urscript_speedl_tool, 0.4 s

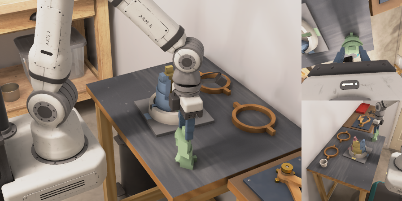R 86 715 946, 0 100 0, 25 0 -97, 44. Camera 832, -1 55 84, 100 1 0

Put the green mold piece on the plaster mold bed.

speedl(in_tool([0.000, 0.000, 0.007, 0.00, -0.01, 0.00]), a=5)
rq_move(254)
